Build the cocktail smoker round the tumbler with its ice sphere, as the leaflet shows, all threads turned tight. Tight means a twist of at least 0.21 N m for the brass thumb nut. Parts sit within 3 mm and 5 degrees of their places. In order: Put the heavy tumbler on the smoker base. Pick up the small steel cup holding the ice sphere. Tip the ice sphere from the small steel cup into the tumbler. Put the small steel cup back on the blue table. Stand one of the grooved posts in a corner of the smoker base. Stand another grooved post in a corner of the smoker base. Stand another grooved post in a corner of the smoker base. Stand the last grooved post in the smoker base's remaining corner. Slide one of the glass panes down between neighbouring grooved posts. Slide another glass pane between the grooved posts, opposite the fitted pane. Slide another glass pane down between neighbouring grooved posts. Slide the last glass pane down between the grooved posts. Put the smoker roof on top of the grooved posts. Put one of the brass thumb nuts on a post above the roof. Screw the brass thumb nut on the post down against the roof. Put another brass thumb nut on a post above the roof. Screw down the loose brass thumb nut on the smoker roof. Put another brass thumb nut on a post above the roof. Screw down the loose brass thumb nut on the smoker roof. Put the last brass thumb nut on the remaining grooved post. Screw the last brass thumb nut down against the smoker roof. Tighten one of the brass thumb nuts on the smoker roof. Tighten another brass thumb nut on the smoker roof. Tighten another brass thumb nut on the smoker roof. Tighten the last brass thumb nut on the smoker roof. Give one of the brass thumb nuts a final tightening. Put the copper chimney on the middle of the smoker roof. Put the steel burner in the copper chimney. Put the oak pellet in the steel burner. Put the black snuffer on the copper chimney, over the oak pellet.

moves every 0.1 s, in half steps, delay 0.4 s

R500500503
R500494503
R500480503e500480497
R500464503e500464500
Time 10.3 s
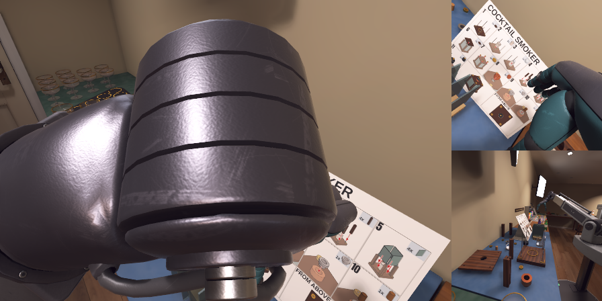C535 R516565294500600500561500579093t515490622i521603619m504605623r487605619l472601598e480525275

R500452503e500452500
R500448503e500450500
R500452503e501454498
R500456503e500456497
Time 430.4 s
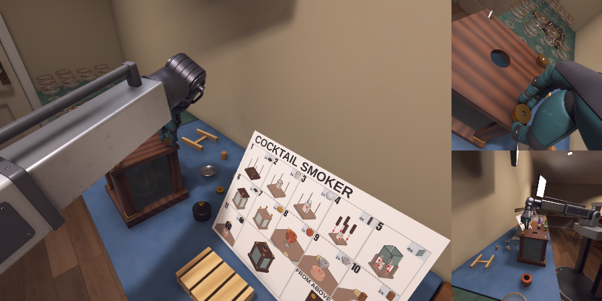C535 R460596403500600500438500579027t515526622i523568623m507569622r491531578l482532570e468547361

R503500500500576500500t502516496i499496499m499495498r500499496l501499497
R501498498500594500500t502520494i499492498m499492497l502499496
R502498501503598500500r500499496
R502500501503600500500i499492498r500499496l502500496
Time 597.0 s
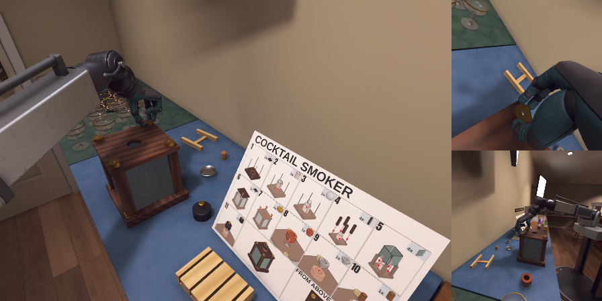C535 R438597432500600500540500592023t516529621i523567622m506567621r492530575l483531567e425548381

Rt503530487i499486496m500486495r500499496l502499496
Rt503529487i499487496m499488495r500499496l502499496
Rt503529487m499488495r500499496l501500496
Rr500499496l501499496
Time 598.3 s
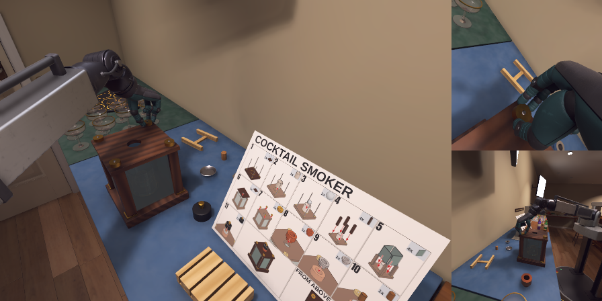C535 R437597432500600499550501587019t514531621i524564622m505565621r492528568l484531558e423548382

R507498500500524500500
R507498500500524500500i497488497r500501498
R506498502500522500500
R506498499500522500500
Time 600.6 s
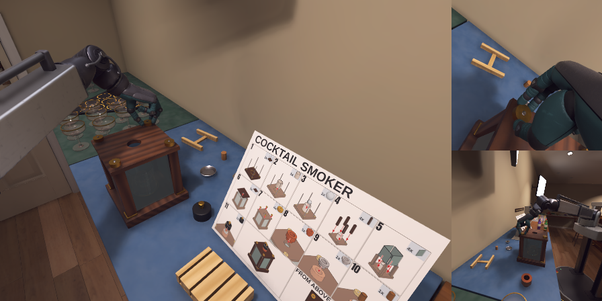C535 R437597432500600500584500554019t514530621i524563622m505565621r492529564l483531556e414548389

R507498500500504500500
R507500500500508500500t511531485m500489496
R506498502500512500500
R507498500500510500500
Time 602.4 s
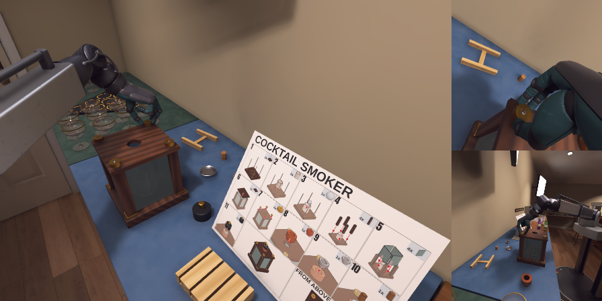C535 R437597432500600500589500545019t515531621i524564622m506565622r492529564l483531556e412548391

Ri500501500r499500500
Rt501500500m500501500r499500500
Rt501499500i500502500m500502500
Rt501494499i500506500m500506500r500500502l500500502
Rt501492499i500508500r500500503l500500505
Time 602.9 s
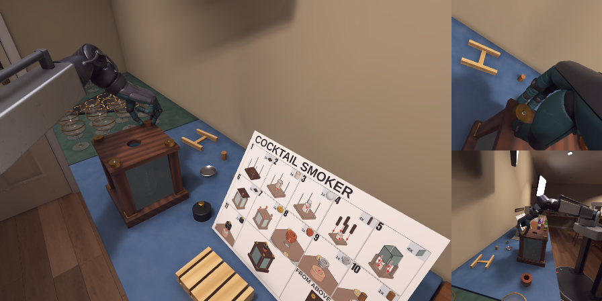C535 R437597432500600500589500545023t514528622i524566623m506567622r492529565l483531556e412548391

Rt501495500m501504500r499502509l499501510
Rt500499501i499502500m501501500l499501507
Rm501499500r500501505
Ri500498500r500501503l500501502
Rr500501504l500501506
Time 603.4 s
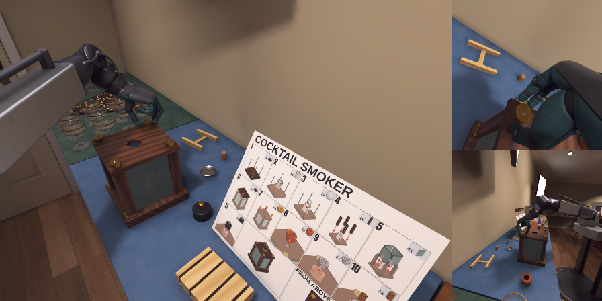C535 R437597432500600500589500545036t515522621i524573623m506573622r492529569l483530560e412548391

hold
hold
R504498501500502500500
R506498502500504500500
hold
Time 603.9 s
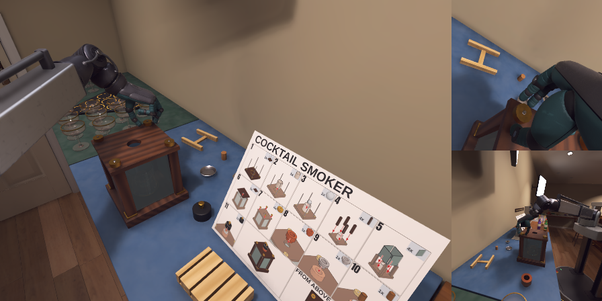C535 R437597432500600500589500545034t515523622i524572623m507572622r491531576l482532568e412548391

R506500499500500500500
R503500500500470500500
R502500501499430502500
R501500498500406500500
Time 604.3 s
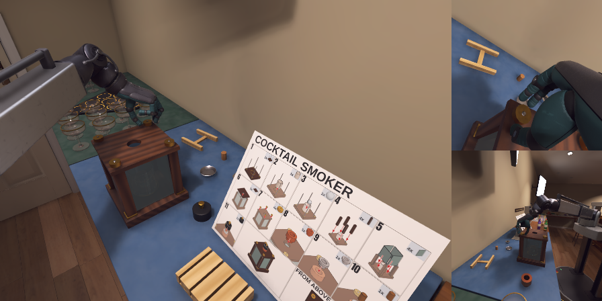C535 R438597433500600500590500543034t515523622i524572623m507572622r491531578l482532570e412548392

R501500498502402501500
R504498498502430501500
R504496501503468500500
hold
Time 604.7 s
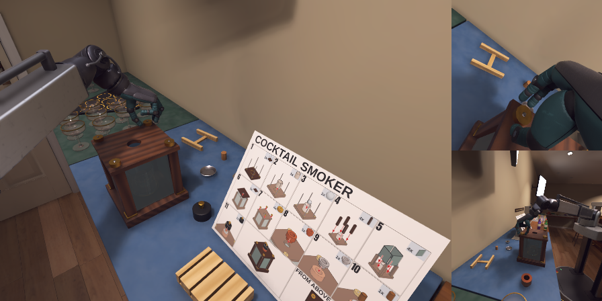C535 R438597433500600499571501570034t515523622i524572623m507572622r491531578l482532570e419548385

hold
R502500497
R502500494
hold
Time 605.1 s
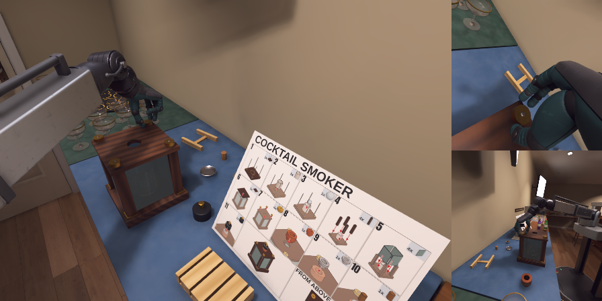C535 R438597433501600500537500593034t515523622i524572623m507572622r491531578l482532570e426548381

hold
R503500500
hold
Rt500502500
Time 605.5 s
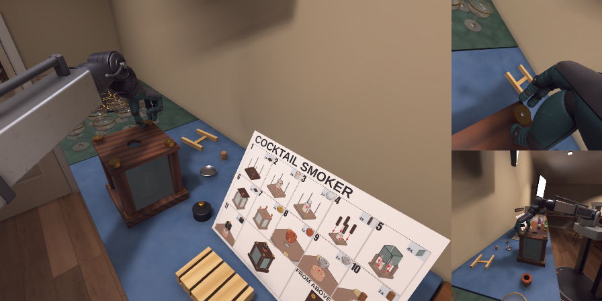C535 R438597432500600500537500593034t515523622i524572623m507572622r491531578l482532570e426548380

Rt500505500i500496500m500496501
hold
Rt500505500m500496500
Rt500504500i500496500m500494500
R502498501499502502500t500499500i500496500m500494500
Rt500499500i500496500
Ri500496500m500500499
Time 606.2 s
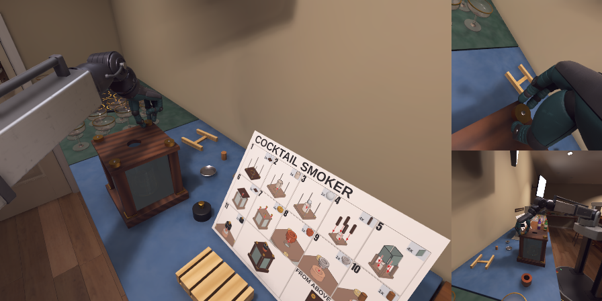C535 R438597432500600500537500593026t515527622i524568623m507568623r491531578l482532570e426548380

R501500498i500496499
R501500498500506500500i500497500
R501500498500512500500t501513496i499495499m499492498r500499498l501500499
R501500498500518500500t503524491i498489497m499486495r500499496l501499497
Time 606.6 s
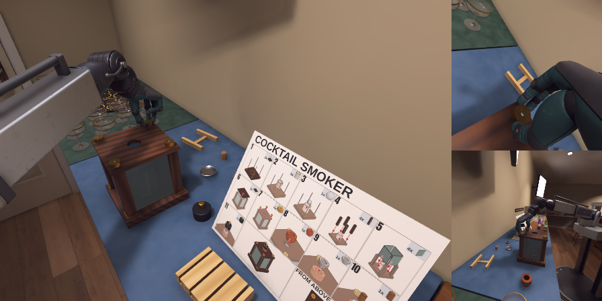C535 R438597433500600500538500593024t515526622i524564623m507565624r491531578l482532570e426548381

R503500500500520500500t504532486i497484495m499482493l502499496
R503498500500522500500t504527489i497486496m499485494r500499496l502499496
R504498498500522500500t504521492i498490497m499488495r500499496l502500496
R504498498500522500500t505524491i498489497m499486495r500499496l501499496
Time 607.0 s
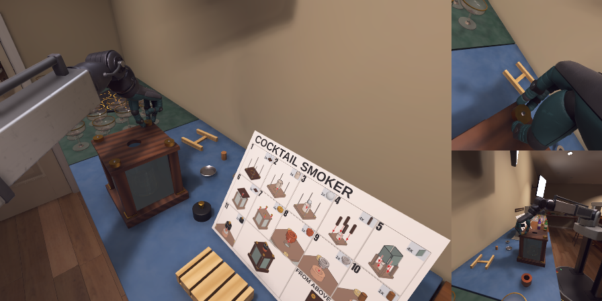C535 R438597432500600500545500589020t514528622i524563623m506564623r491531577l482532569e424548381

R504498498500522500500t507527489i498487496m499484493r500499496l501499496
R503500500500494500500t508528488r500499496l501499496
R503500500500486500500m499483492r500499496
Rr500499496
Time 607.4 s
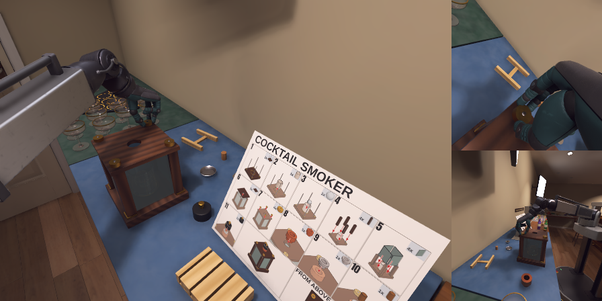C535 R438597433500600500559500581019t512529621i524562623m506564623r492530573l484531563e421548383

Ri496487496r500499496l500501499
hold
R503498500500502500500t508530487i496486496r500500496l500501499
R502498497500508500500
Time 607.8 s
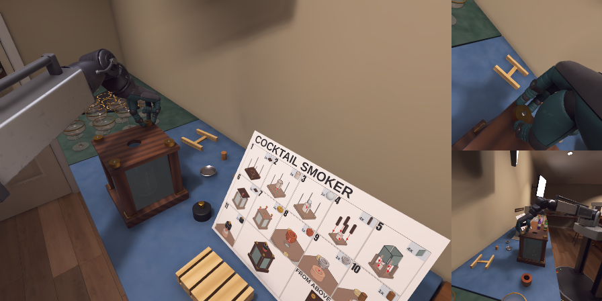C535 R438597433500600500557500582018t512529622i524562622m505563623r492528568l484530558e421548382

R504498495500516500500
R504498495500520500500
R503498500500500500500t509529487i498484495m501482492r500500497
R501498498500494500500
R502498497
hold
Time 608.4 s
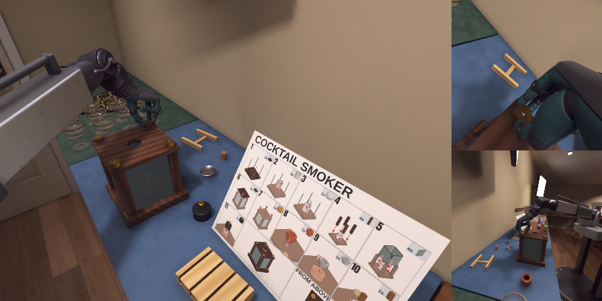C535 R437597432500600500563500578019t512530621i524563623m505564623r492528566l483531557e419548383

hold
hold
Rt508527489i496486496m498483493
R500498497500502500500t504512496i498494498m499492497r500500499l500501500
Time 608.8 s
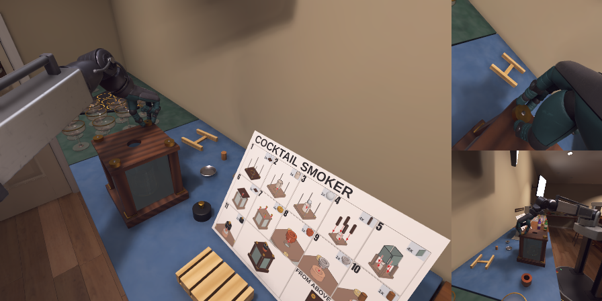C535 R438597432500600500562500579018t513529622i525562623m508564623r492528565l483531557e420548383

Rt500499500i501500500m500501500r500500501l501500500
Ri501500500r499500500l500500501
Rt500499500i500501500r499500500l500499500
Rt500499500m500500499r500500499
Rt500498500i499501500m500501500
Rt501495500i499505500m500504499r500500502l500500502
Rt502494500i499508499m500506499r500501505l500500505
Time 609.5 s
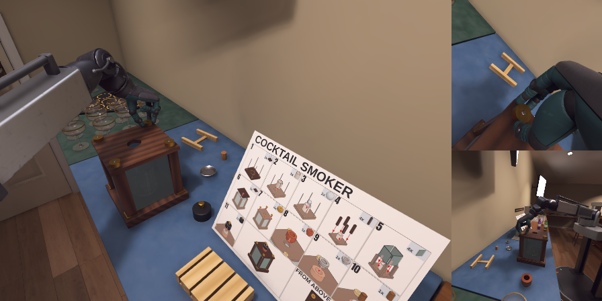C535 R438597432500600500562500578022t512528622i527564623m508567624r492528565l483531557e420548383

Rt502496500i498508499m499505499l500501511
Ri499503500m499502500r499503507
Rt501500500r499502506l500501505
Rr499502506l500501502
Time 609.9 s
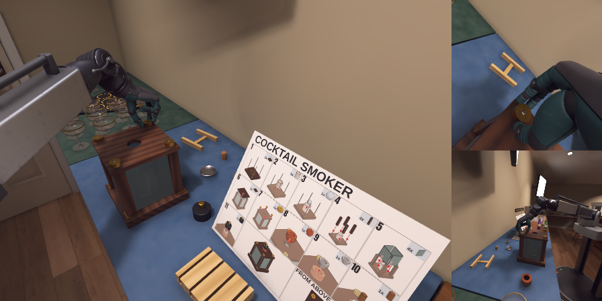C535 R437597432500600500562500578028t513525622i525567623m508570623r492528566l483530557e419548383

Rm500499500r500501503l500501502
Rr500500502l500501504
Rr500500501l500501504
hold
